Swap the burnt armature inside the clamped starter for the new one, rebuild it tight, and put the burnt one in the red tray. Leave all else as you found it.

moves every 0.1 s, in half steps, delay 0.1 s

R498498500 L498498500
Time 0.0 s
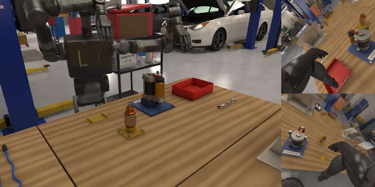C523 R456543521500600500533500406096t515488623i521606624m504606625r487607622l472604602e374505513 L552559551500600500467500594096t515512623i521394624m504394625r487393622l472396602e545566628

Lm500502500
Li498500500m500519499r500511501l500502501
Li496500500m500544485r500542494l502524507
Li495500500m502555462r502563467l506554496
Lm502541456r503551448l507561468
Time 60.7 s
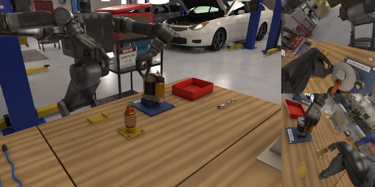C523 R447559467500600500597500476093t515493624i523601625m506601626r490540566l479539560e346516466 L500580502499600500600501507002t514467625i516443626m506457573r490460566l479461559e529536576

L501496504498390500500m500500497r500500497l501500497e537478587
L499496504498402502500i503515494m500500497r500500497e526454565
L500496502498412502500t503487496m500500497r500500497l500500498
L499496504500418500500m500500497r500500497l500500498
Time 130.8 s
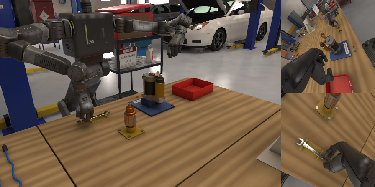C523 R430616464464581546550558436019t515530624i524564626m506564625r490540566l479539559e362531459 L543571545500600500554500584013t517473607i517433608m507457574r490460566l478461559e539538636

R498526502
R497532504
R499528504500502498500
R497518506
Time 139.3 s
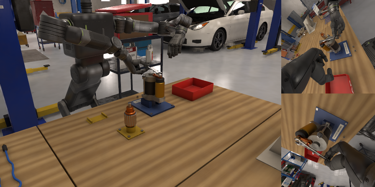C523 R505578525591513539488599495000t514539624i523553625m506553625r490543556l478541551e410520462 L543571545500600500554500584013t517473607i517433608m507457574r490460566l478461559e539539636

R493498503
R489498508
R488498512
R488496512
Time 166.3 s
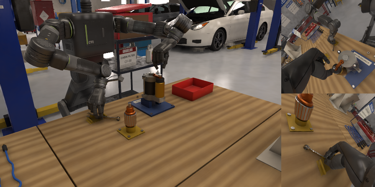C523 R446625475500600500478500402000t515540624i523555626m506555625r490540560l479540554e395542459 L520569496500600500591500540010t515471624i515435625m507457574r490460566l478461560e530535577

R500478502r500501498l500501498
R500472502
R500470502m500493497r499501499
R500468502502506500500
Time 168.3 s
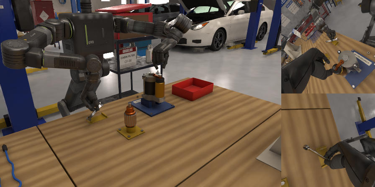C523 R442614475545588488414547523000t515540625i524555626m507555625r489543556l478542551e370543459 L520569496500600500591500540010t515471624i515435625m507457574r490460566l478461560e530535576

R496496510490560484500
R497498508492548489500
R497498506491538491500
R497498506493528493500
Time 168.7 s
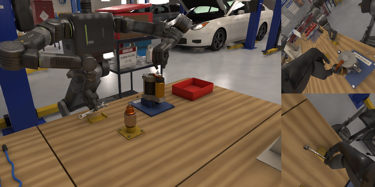C523 R440614475543580459442560556000t515540625i524555626m507555625r489543556l478542551e366545460 L520569496500600500591500540010t515471624i515435625m507457574r490460566l478461560e530535576

R499496506495520495500
hold
hold
R500498502500500500500
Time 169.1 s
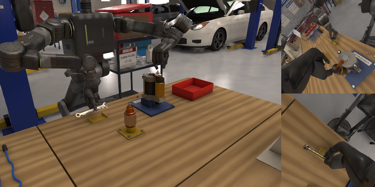C523 R440614475539577450453564561000t515540625i524555626m507555625r489543556l478542551e366546460 L520569496500600500591500540010t515471624i515435625m507457574r490460566l478461560e530535576

hold
R500500502
R500512502498502500500
R502526502496506501500
R502530502
R502526502498504500500e510508502
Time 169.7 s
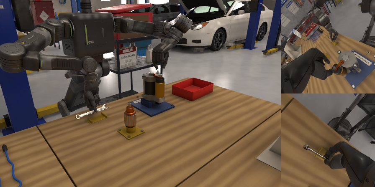C523 R440616475539577449454564562000t515540625i524555626m507555625r489543556l478542551e367548460 L520569496500600500591500540010t515471624i515435625m507457574r490460566l478461560e530535576

R499522504
R499516504t502511496i499494498m499494497
R500508502t501504499i500498499m500498499
Rt500499500i500501500m500501500
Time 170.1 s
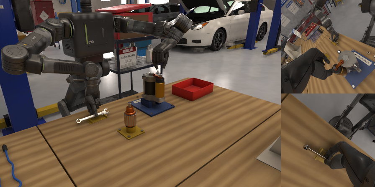C523 R440623475537576447456565562000t515540625i524555626m507555625r489543556l478542551e368549461 L520569496500600500591500540010t515471624i515435625m507457574r490460566l478461560e530535576

R500500502t500499500m500502500
Rt500498500i499502500m500502500
R500498502500498500500t500498500i500502500m500502500
Rt500494500i500505500m500505500r500499501l500499501
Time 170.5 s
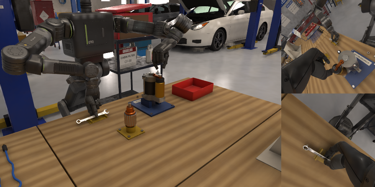C523 R440623475537576447456565562004t515538625i524557626m507557625r489543556l478542551e368550461 L520569496500600500591500540010t515471624i515435625m507457574r490460566l478461560e530535576

Rt500492500i500507500m500509500r500499502
Rm499510500r500498506l501498505
Rm499510500r500499504l501499504
Ri500500499m499509501
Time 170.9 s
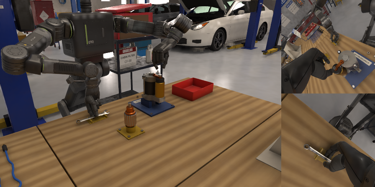C523 R440623475538576447455565562017t515531625i523563626m507561624r490541558l478540553e368549461 L520569496500600500591500540010t515471624i515435625m507457574r490460566l478461560e530535576

Rr500500502l501499503
Rm500506502
R494500509r500500502
R489500517m500506503r500500502l500500502
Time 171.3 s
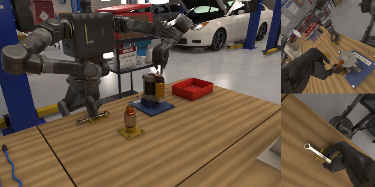C523 R440623475538576447455565562020t515530625i523564625m506565624r490541562l479539557e368549461 L520569496500600500591500540010t515471624i515435625m507457574r490460566l478461560e530535576

R489486517m501506503r500500502
R492468511r500500502
R499454504500494502500m501500501r500500502
R500448500503488505500m500494499
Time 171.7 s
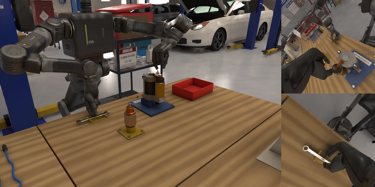C523 R438620477538576447455565562023t515530625i523564625m506571627r490541565l479539559e367548461 L520569496500600500591500540010t515471624i515435625m507457574r490460566l478461560e530535576

R503450496509474507500
R503456492512458512500m500495499
R504460490513442518500m500498499
R506456489514430525500
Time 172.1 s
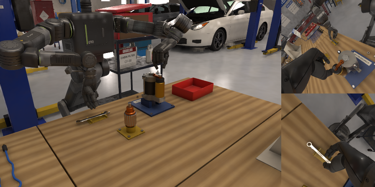C523 R439610477542581459441559555020t515529625i523564625m507565626r490540566l479539559e366544460 L520569496500600500591500540010t515471624i515435625m507457574r490460566l478461560e530535576

R510450487513420530500e546470489
R514444486510408536500e563466488
R516442488504400539500e575458490
R516442490498394538500e580432494
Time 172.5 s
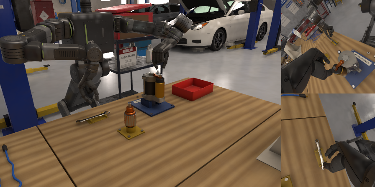C523 R440600475538592492409539515019t515529625i523564625m507564625r490540566l479539559e374537458 L520569496500600500591500540010t515471624i515435625m507457574r490460566l478461560e530535576

R516440490491392533500e575394502
R515440492486390526500e557376511
R511442492485388520500e526398514
R509444493484390514500t500499499i500502500m500501500e492436511
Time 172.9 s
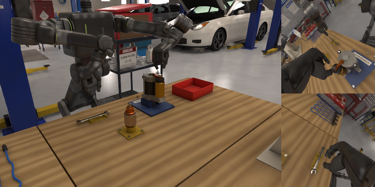C523 R443589473513599508419515443019t515529625i523564625m507564625r490540566l479539559e388518457 L520569496500600500591500540010t515471624i515435625m507457574r490460566l478461560e530535577

R509444493487388508500t500493499i500507500m500507500e460458508
R509444493489386504500t500488499i500513500m500512500e426472505
R509446493492386501500t500484500i500516500m500516500e398488506
R507446495494386499500t500482500i500517500m500517500e375506511
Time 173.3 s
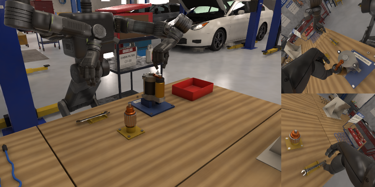C523 R445577471501600503486503401032t515524624i523570625m507570625r490540566l479539559e381507459 L520569496500600500591500540010t515471624i515435625m507457574r490460566l478461560e530535577

R507448495496390499500t500482500i500517500m500518500e374522516
R507450495498394500500t500482500i500517500m500518500e383530522
R507456495500406498500t500485500i500512501m500515500e409530524 L500500502
R507460495500416498500
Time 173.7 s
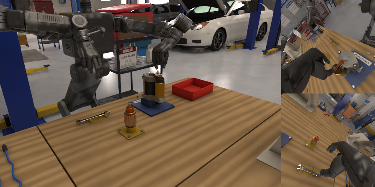C523 R446567469499600500561501421076t515501624i524593625m507593625r490540566l479539559e356510463 L520569496500600500591500540010t515471624i515435625m507457574r490460566l478461560e530535576

R507468497500432498500i500504500
R507474497500444500500
R504480499500458500500
R502484500500470500500
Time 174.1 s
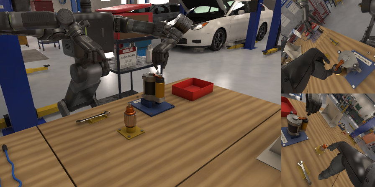C523 R447560468500600500593500462094t515492624i524601626m507602625r490540566l479539559e347514466 L520569496500600500591500540010t515471624i515435625m507457574r490460566l478461560e530535576

R500490502500482500500
hold
hold
hold
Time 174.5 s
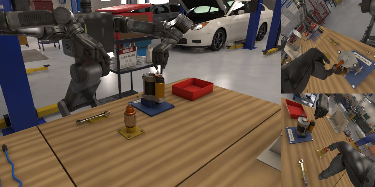C523 R448558467500600500597500476094t515492624i524601626m507602625r490540566l479539559e346514466 L520569496500600500591500540010t515471624i515435625m507457574r490460566l478461560e530535576

hold
hold
R499498504
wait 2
L499508504500494500500
L499520504500488500500
L499530504
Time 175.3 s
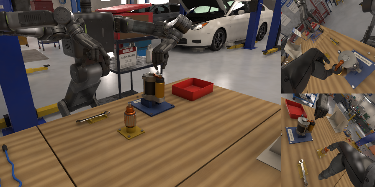C523 R448558467500600500597500476094t515492624i524601626m507602625r490540566l479539559e346514466 L520571496500600500590500543010t515471624i515435625m507457574r490460566l478461560e530535577

R501498504 L502530502500496500500
L502532502
L500530502
L499518504
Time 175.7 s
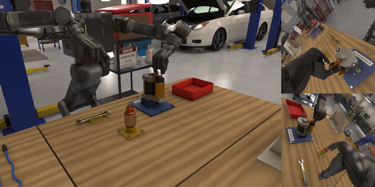C523 R448559467500600500597500476094t515492624i524601626m507602625r490540566l479539559e346514466 L520577496500600500589500546010t515471624i515435625m507457574r490460566l478461560e530539578

L499504504t500496500i500503500
Lt500494500i501505500
Li501505500
Lt500495500i501505500
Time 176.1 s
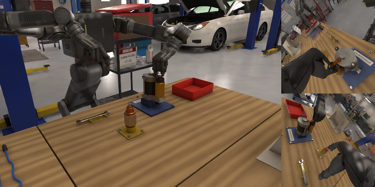C523 R448559467500600500597500476094t515492624i524601626m507602625r490540566l479539559e346514466 L520579496500600500589500546005t515467625i516439626m507457574r490460566l478461560e530541579

L500498502t500501500i500505500
Lt500499500i500502500
Lt501493498i501505498m500500499r500500499l501500499
Lt501486496i502510496m500500497r500500497l501500497
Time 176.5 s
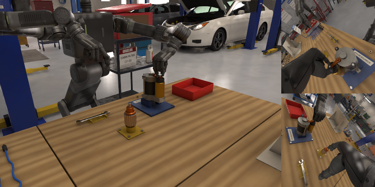C523 R448559467500600500597500476094t515492624i524601626m507602625r490540566l479539559e346514466 L520579496500600500589500546003t515468625i516442626m507457574r490460566l478461560e530541579

Lt501483495i502513495
Lt501485495m500500497r500500497
Lt501485495i502513495m500500497r500500497l500500498
Lm500500497l500500498
Lm500500497r500500497l500500498
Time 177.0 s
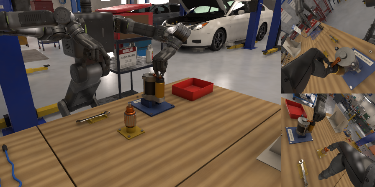C523 R448559467500600500597500476094t515492624i524601626m507602625r490540566l479539559e346514466 L520579496500600500589500546001t515465624i516442625m507456570r491460562l479460557e530541579

Lm500500497r500500497l501499498
hold
L500498502498482500500m500500497r499499497l500499498
L500498502500450498500
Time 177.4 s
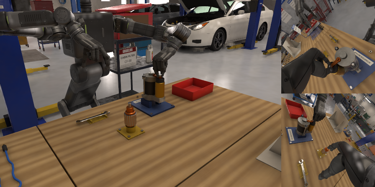C523 R448559467500600500597500476094t515492624i524601626m507602625r490540566l479539559e346514466 L520579496500600500588500547001t515465625i516443625m507456567r491460559l479460554e530541579

L499498504500424500500m500500497l500500498e530504564
L499498504498416500500
L500498502498434500500m500499498r500498499l500499499
L500498502498468502500
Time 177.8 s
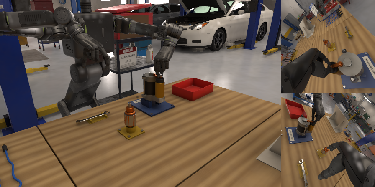C523 R448559468500600500597500476094t515492624i524601626m507602625r490540566l479539559e346515466 L520579496501600500553500584001t514465624i516442625m507456563r490459557l479459552e536542590

hold
hold
hold
L500498502502464500500t504485495
L500498502502426500500
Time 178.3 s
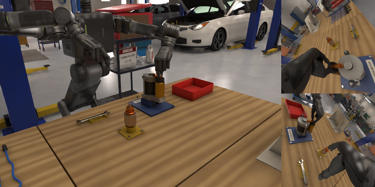C523 R448559467500600500597500476094t515492624i524601626m507602625r490540566l479539559e346515466 L520579496500600500547500588001t514465624i516442625m507455563r490457556l478458551e537542593

L499498504500410500500
L499498504500410500500
L500498502500406500500
L498498502500400500500
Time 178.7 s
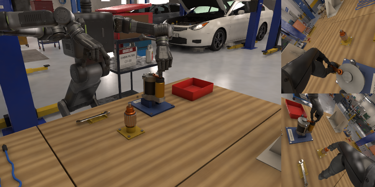C523 R448559467500600500597500476094t515492624i524601626m507602625r490540566l479539559e346515466 L520579496500600501491499600001t514464624i516442625m507455563r490457556l478458551e538539596

L498498502500394500500
L500498502500392500500t509486495
L498496502500394500500
L494496501500396500500t514486496
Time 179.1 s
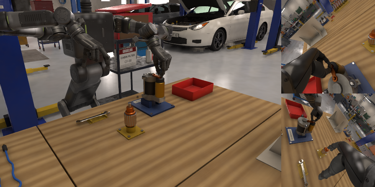C523 R448559467500600500597500476094t515492624i524601626m507602625r490540566l479539559e346515466 L521579496500600500426500567000t508463623i517443625m507455563r490457556l478458551e534539586

L490498498502396500500t508490497e451476411
L488498496502396500500e449442413
L489498492502396500500e444428418
L491498494502394500500e436434421
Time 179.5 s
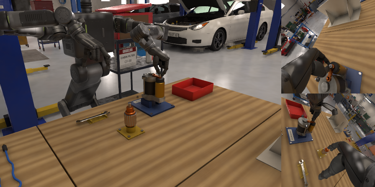C523 R448558468500600500597500476094t515492624i524601626m507602625r490540566l479539559e346514466 L521579498500600500400500508000t509456621i517446624m507455563r490457556l478458551e525534570

L493498495500396500500e431444426
L495498493500394500500e424460431
L495496493500414502500t508501501i502509497m500500501e434476445
L497496491498452502500t507508503i500502499m500500502r500501503l500500501
